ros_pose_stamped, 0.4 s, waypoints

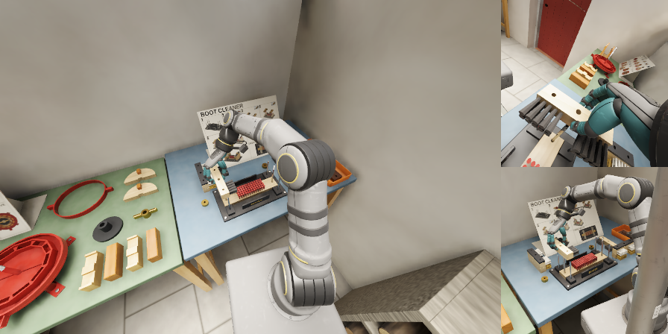R 421 167 173, -25 -5 -97, -20 98 0, 24, tips 12 20 104, 19 57 105, 5 57 105. Base. Camera 17 140 658, 66 -16 -74, -23 -97 0
pose: {position: {x: 0.4209, y: 0.1668, z: 0.1735}, orientation: {x: 0.100, y: -0.987, z: 0.014, w: 0.126}}
gripper: {position: 0.0242}
thumb: {thumb_x: 0.0124, thumb_y: 0.0198, thumb_z: 0.1044}
index: {index_x: 0.0195, index_y: 0.0565, index_z: 0.1054}
middle: {middle_x: 0.0050, middle_y: 0.0568, middle_z: 0.1048}
base: {forward: 0.0000, left: 0.0000, turn_left: 0.000}

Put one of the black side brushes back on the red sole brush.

pose: {position: {x: 0.4229, y: 0.1556, z: 0.1032}, orientation: {x: 0.101, y: -0.986, z: 0.016, w: 0.132}}
gripper: {position: 0.0096}
thumb: {thumb_x: 0.0157, thumb_y: 0.0465, thumb_z: 0.0955}
index: {index_x: 0.0180, index_y: 0.0427, index_z: 0.1012}
middle: {middle_x: 0.0043, middle_y: 0.0451, middle_z: 0.1007}
base: {forward: -0.0001, left: 0.0001, turn_left: 0.000}
